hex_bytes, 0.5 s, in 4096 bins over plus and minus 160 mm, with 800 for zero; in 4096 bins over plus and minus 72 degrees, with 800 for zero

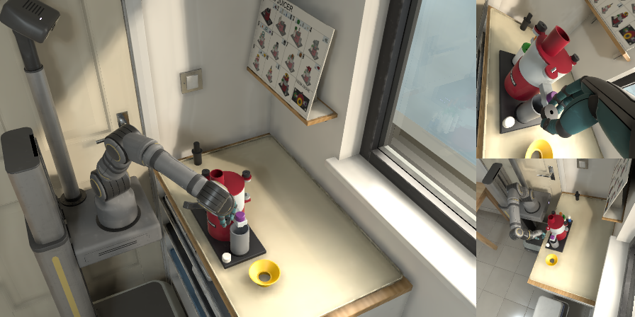R -38 954 923, 0 100 0, 35 0 94, 19, tips 13 24 104, 17 56 105, 3 55 105. Base. Camera 1177, 0 62 78, 100 0 0

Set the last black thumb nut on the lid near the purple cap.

9F4B346F07FD801A1BF11800800800800800800800800800800800800
